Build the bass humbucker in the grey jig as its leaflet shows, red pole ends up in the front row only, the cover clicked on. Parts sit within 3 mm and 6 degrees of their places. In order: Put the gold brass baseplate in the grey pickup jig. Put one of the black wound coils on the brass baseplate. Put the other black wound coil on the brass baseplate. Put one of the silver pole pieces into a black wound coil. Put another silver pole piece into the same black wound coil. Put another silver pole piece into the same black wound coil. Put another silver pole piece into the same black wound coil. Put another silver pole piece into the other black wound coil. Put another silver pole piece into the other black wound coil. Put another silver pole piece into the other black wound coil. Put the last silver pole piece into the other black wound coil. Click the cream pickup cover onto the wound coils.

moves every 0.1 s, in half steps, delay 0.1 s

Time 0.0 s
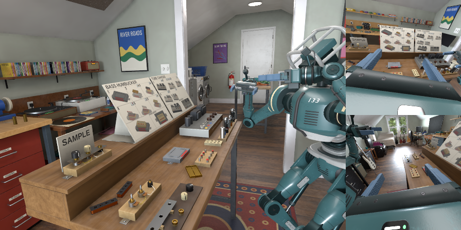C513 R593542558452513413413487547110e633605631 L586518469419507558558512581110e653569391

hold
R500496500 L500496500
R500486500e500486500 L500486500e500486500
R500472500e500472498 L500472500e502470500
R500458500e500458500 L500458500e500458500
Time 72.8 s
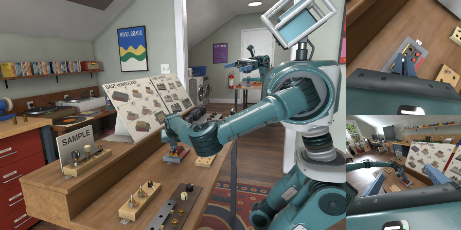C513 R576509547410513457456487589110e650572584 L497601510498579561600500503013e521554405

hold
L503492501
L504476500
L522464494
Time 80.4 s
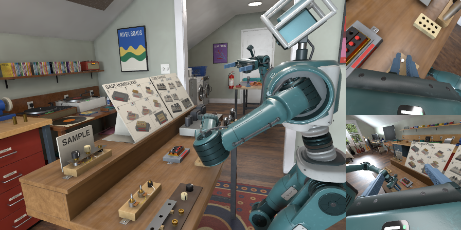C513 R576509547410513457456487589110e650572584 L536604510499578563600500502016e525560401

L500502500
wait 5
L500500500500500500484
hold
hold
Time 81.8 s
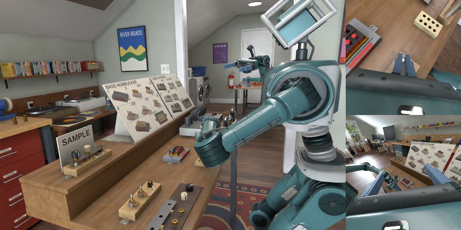C513 R576509547410513457456487589110e650572584 L536604510499578563600500502008e525560401

L480458505
L454450511
L429454518
L414468523
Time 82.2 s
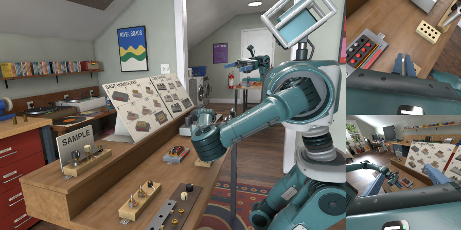C513 R576509547410513457456487589110e650572584 L527595512499578563600500502008e522555402

L405480523
L403486524e489478527
L413494521
L429508518
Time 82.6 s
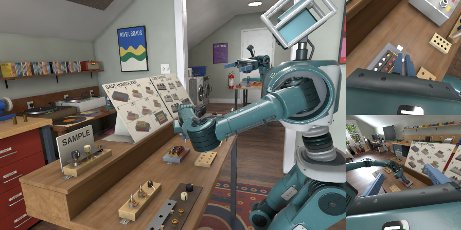C513 R576509547410513457456487589110e650572583 L507592517499578562600499502008e520550408

L452518511500498500500
L476524505
L489522501
hold
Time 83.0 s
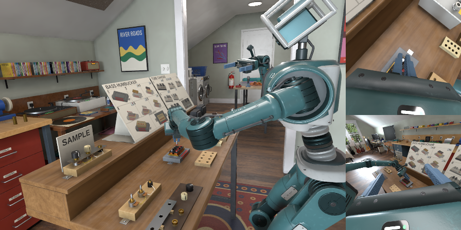C513 R576509547410513457456487589110e650572583 L501596519499578562600499503008e520552411

L500502500
hold
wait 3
L501502502
L501506502
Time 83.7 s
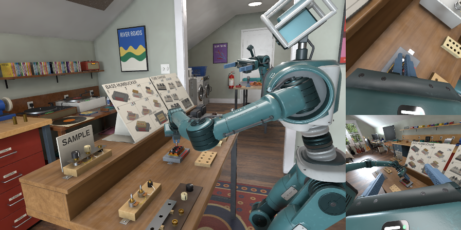C513 R576509547410513457456487589110e650572583 L501596519499578563600500503008e520552411

L501510502
L500510500
L500512500
L500514500
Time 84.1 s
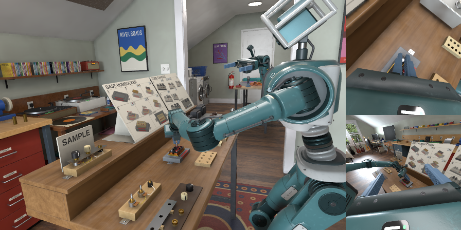C513 R576509547410513457456487589110e650572583 L501597519498578563600500503008e520553412

L500518500
L501514502
L500510500
L500508500
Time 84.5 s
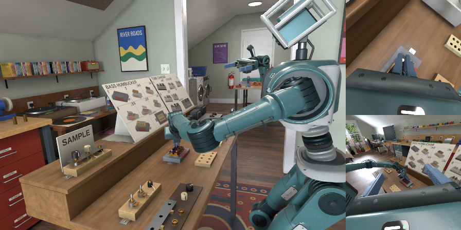C513 R576509547410513457456487589110e650572583 L501601519499578562600500503008e521554412

hold
hold
L500502500500500500510
L500502500500500500508
hold
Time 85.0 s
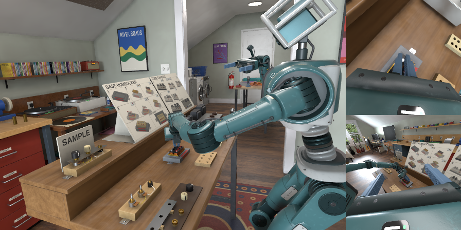C513 R576509547410513457456487589110e650572583 L501601519499578563600499503015e521554412

hold
L500496500
L500486500
L500480500
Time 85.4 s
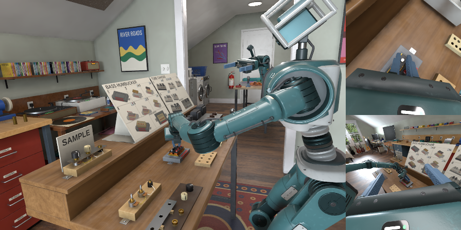C513 R576509547410513457456487589110e650572583 L501601519499578563600499503016e521554412

L500478500
L500484500
hold
hold
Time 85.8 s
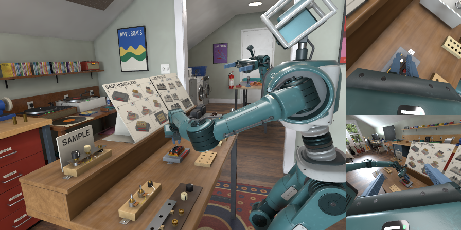C513 R576509547410513457456487589110e650572583 L501597519499578563600500503016e520553412

hold
L518500509500504500540
L538500520500508500540
L563502535498514501540
L581502546498518501540
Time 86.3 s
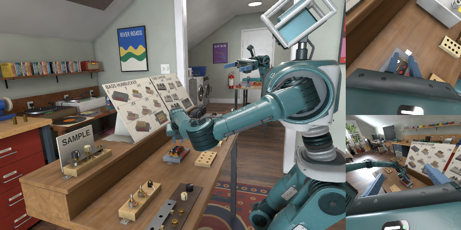C513 R576509547410513457456487589110e650572583 L506597522501578563600500499035e520553414

L595500552498522501540
L598500553498524501540
L600502552498524501540
L600500552498522501540
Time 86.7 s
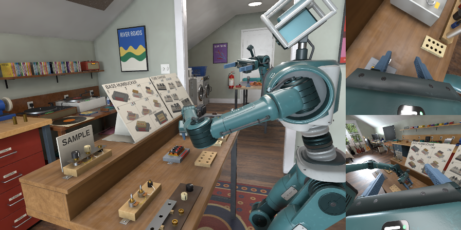C513 R576509547410513457456487589110e650572583 L526597532510579560598500482071e521555425

L598500553497522499534
L592502550498522501500
L577512541500518500500
L561522531500512500500
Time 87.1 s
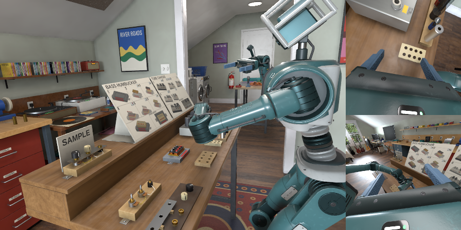C513 R576509547410513457456487589110e650572583 L546598543520580557594500467107e525556438

L535530519
L517528508
L503518501
hold
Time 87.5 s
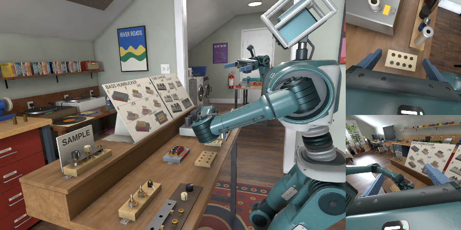C513 R576509547410513457456487589110e650572583 L553603546522580556593500464110e527559441

L500500500
hold
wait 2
L500516500500502500500
L500530500
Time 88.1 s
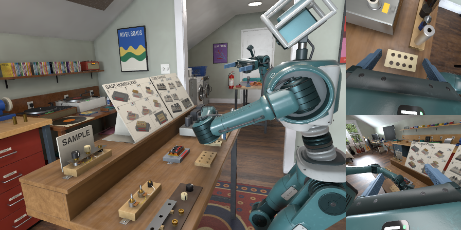C513 R576509547410513457456487589110e650572583 L553605546522580556593500463110e527559441

L502534499
L500524500
L500514500
hold
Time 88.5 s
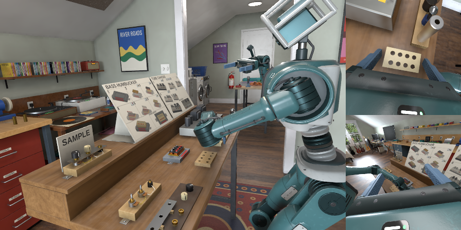C513 R576509547410513457456487589110e650572583 L553610546522580556593500463110e529562441

hold
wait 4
L500500500500500500472
hold
hold
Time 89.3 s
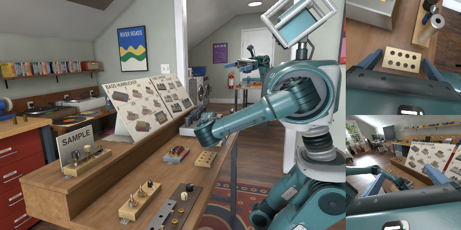C513 R576509547410513457456487589110e650572583 L553610546522580556593500463099e529562441

hold
hold
hold
L499490498
L496474497
